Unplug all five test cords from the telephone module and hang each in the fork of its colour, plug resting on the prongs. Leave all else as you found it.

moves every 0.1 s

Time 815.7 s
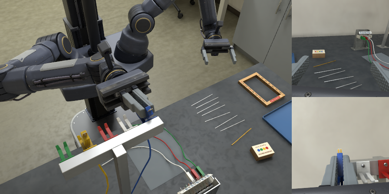C548 R501601330548472417414500450009e397638386 L581690466503507400400499497110e556611533

R498499500500500499510
R498499500500500499504
hold
R499499501
hold
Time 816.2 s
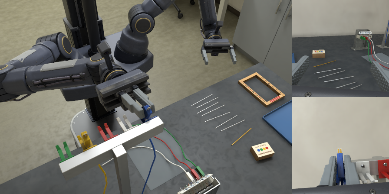C548 R501601330548471417414500450013e397638386 L581690466503507400400499497110e556611533

hold
hold
hold
hold
hold
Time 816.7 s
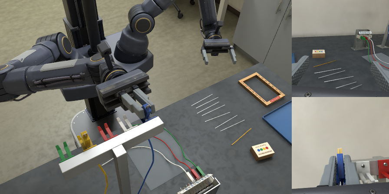C548 R501601330548471417414500450013e398638386 L581690466503507400400499497110e556611533

R498500502
R495500507
R491500514
R488502520501500501500
R486506524502500502500e486496504
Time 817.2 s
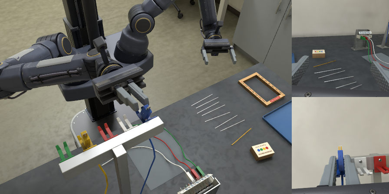C548 R498602336549473417414500450013e394637387 L581690466503507400400499497110e556611533

R489516531506500503500
R493527535509500505500
R502539534511500507500
R509547529513500508500
R516552523515500508500
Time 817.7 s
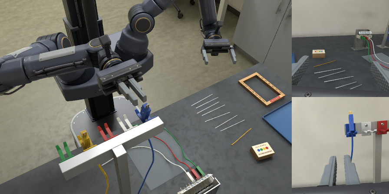C548 R498621353551494414414500449013e391634389 L581690466503507400400499497110e556611533

R519553518516501509500
R522555514516500509500
R522553511516500509500e529513492
R523555508517500510500e531517492
R523553505516500510500e530517493
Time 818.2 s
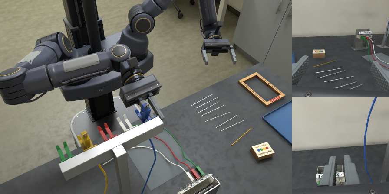C548 R509648358549525416414500450013e406639385 L581690466503507400400499497110e556611533

R523553502516500509500e529518494
R523553500515500509500e528521495
R523552497515500508500
R523551494515500508500
R522550490514499508500
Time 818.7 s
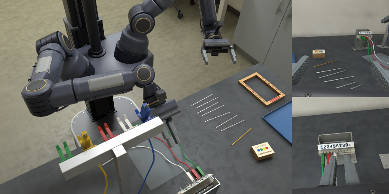C548 R524680357541558430413500450013e422650383 L581690466503507400400499497110e556611533

R522549487512499507500
R519542484509500504500
R516536483506500503500e518524502
R511526485
R506516489
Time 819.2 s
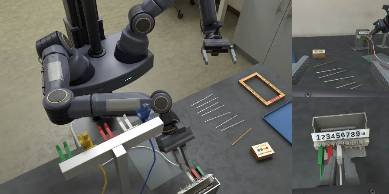C548 R533700349536569438414500450013e433662384 L581690466503507400400499497110e556611533

R502506494
hold
hold
hold
hold
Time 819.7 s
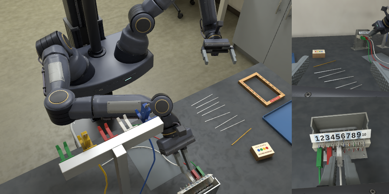C548 R534701347536569437414500449013e434663384 L581690466503507400400499497110e556611533

hold
hold
R499498500
hold
hold
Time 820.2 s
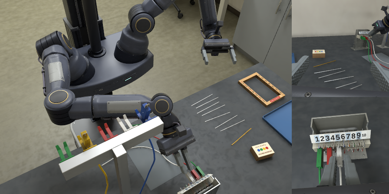C548 R534701347537569437414500449013e434663384 L581690466503507400400499497110e556611533

hold
hold
hold
hold
R499502498
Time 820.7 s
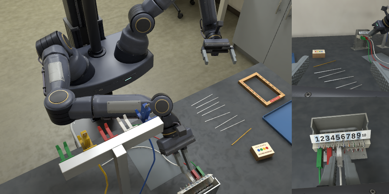C548 R534701347537569437414500449013e434662384 L581690466503507400400499497110e556611533

R500504497
R501504496
R502504496
R502504496
R502505496
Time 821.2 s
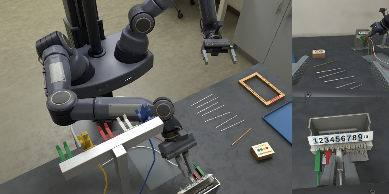C548 R535703345537569437414500449013e435664384 L581690466503507400400499497110e556611533

R502507495
R503509493
R503507494
R501503496
hold
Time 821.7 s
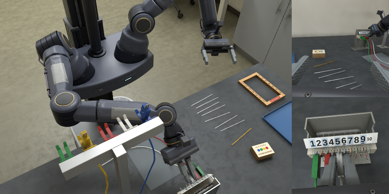C548 R537707342536569437414500450013e437666385 L581690466503507400400499497110e556611533

hold
R499499500
hold
R499499500500500500487
hold
hold
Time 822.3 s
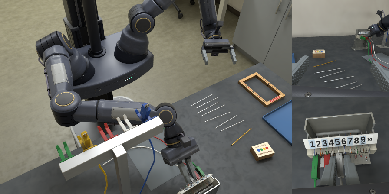C548 R537707342536569437414500449013e438666385 L581690466503507400400499497110e556611533

hold
hold
hold
R497499501
R495499504
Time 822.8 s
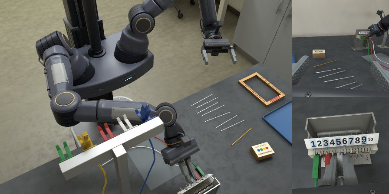C548 R538707342537569438414500449009e437666385 L581690466503507400400499497110e556611533

R493499509
R491499513
R489499515
R489497515
R486493517
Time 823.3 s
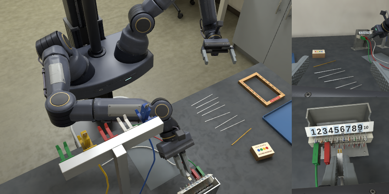C548 R534707347536569437414500450009e434665384 L581690466503507400400499497110e556611533

R479482518497500498500
R473470517493500496500e472489494
R469461514491500494500
R469455509489500493500
R470451505488500493500
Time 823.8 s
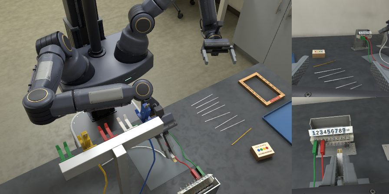C548 R520690356542557429414500449009e418657381 L581690466503507400400499497110e556611533

R470449502487501493500
R471447500486501492500e469480503
R472447498486500492500e469485504
R474447496486500492500
R474446494485500491500
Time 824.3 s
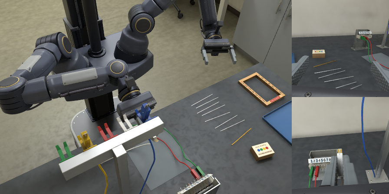C548 R505662356548531418414500449009e401646383 L581690466503507400400499497110e556611533

R475446493485500491500
R475444492485500491500
R476444491485500491500
R478446489486500492500e476494509
R479445487486501492500
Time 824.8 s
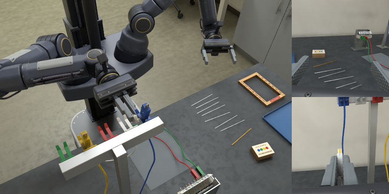C548 R492633351551500414414500449009e385639389 L581690466503507400400499497110e556611533

R481446485486501492500
R484446481487500493500
R487448478488500493500
R493455475491500494500
R499465473493500496500
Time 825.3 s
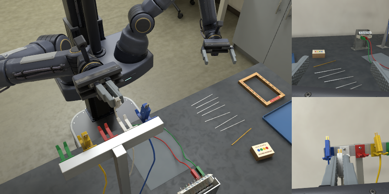C548 R485605340549475416413500450009e380636391 L581690466503507400400499497110e556611533

R504477478
R505488485
R503495493
hold
hold
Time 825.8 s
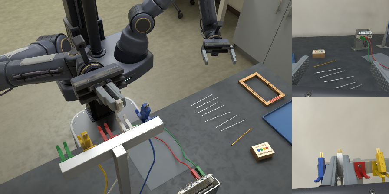C548 R487599332548472417414500450009e384636390 L581690466503507400400499497110e556611533

hold
hold
hold
R499500501
hold
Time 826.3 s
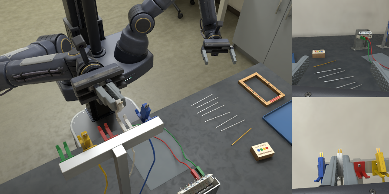C548 R487599332548472417414500450009e384636390 L581690466503507400400499497110e556611533

hold
hold
hold
hold
hold
